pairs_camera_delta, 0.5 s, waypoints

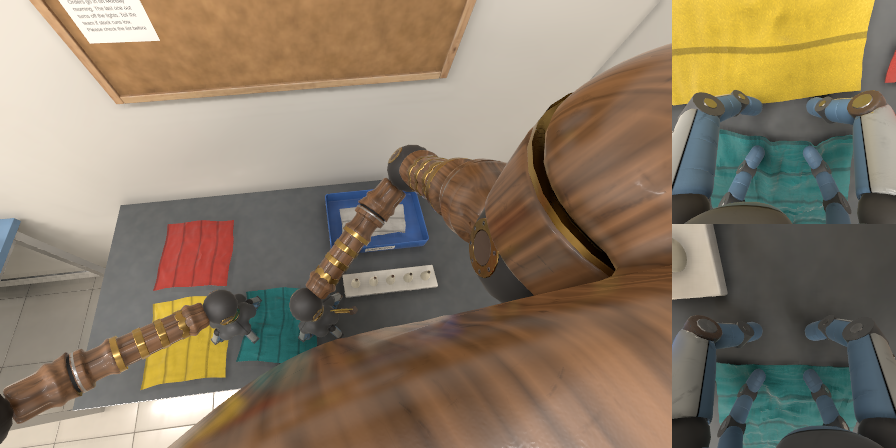R -43 318 979, 11 42 90, -67 70 -24, 83, tips 0 -51 178, 50 0 178, 2 51 178, -51 -1 178. L -319 326 974, -12 43 89, -73 -65 22, 85, tips 0 52 178, 51 0 178, 2 -52 178, -52 1 178. Base. Head -28 64. Camera 1861, 0 -44 -90

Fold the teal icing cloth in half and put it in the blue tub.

R: position x=-5 y=-3 z=+7 rotation rx=+0.4 ry=+0.1 rz=+0.0 grip=-40 thumb thumb_x=+0 thumb_y=+13 thumb_z=-2 index index_x=-17 index_y=+0 index_z=-3 middle middle_x=-2 middle_y=-19 middle_z=-3 ring ring_x=+19 ring_y=+1 ring_z=-3 | L: position x=+3 y=-2 z=+7 rotation rx=+0.0 ry=+0.3 rz=-0.2 grip=-45 thumb thumb_x=+0 thumb_y=-14 thumb_z=-2 index index_x=-18 index_y=+0 index_z=-4 middle middle_x=-2 middle_y=+21 middle_z=-4 ring ring_x=+20 ring_y=-1 ring_z=-4
